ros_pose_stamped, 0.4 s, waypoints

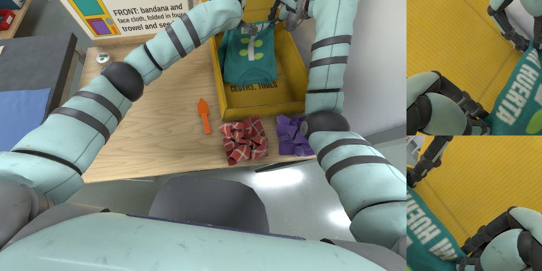R 747 -157 900, 35 17 -92, 82 42 39, 1, tips 14 29 105, 19 43 105, 4 43 106. L 720 -38 900, 38 -9 -92, -90 20 -39, 2, tips 12 -32 106, 18 -45 106, 3 -47 105. Base. Head 7 55. Camera 195 8 1224, 33 7 -94, 11 -99 -3
right_pose: {position: {x: 0.7474, y: -0.1565, z: 0.8996}, orientation: {x: 0.510, y: 0.836, z: 0.170, w: 0.107}}
right_gripper: {position: 0.0015}
right_thumb: {thumb_x: 0.0137, thumb_y: 0.0288, thumb_z: 0.1052}
right_index: {index_x: 0.0192, index_y: 0.0425, index_z: 0.1055}
right_middle: {middle_x: 0.0038, middle_y: 0.0432, middle_z: 0.1061}
left_pose: {position: {x: 0.7202, y: -0.0381, z: 0.8996}, orientation: {x: -0.612, y: 0.765, z: -0.158, w: 0.123}}
left_gripper: {position: 0.0016}
left_thumb: {thumb_x: 0.0123, thumb_y: -0.0316, thumb_z: 0.1056}
left_index: {index_x: 0.0184, index_y: -0.0447, index_z: 0.1063}
left_middle: {middle_x: 0.0029, middle_y: -0.0469, middle_z: 0.1053}
base: {forward: 0.0000, left: 0.0000, turn_left: 0.000}
head: {pan: 0.116, tilt: 0.968}

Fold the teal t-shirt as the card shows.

right_pose: {position: {x: 0.7462, y: -0.1560, z: 0.8992}, orientation: {x: 0.510, y: 0.836, z: 0.170, w: 0.107}}
right_gripper: {position: 0.0000}
right_thumb: {thumb_x: 0.0143, thumb_y: 0.0472, thumb_z: 0.0986}
right_index: {index_x: 0.0167, index_y: 0.0323, index_z: 0.1015}
right_middle: {middle_x: 0.0041, middle_y: 0.0366, middle_z: 0.1026}
left_pose: {position: {x: 0.7200, y: -0.0379, z: 0.8985}, orientation: {x: -0.612, y: 0.765, z: -0.158, w: 0.124}}
left_gripper: {position: 0.0000}
left_thumb: {thumb_x: 0.0142, thumb_y: -0.0523, thumb_z: 0.0977}
left_index: {index_x: 0.0164, index_y: -0.0306, index_z: 0.1003}
left_middle: {middle_x: 0.0035, middle_y: -0.0420, middle_z: 0.1026}
